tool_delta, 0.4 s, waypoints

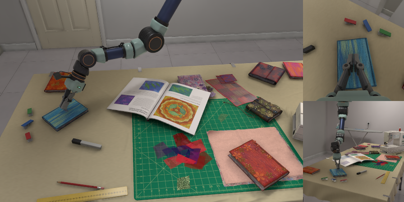R -394 692 776, -48 73 -48, -71 0 71, 1. Camera 750, -1 65 76, 100 1 0

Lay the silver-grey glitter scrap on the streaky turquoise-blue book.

R485500516500500500499
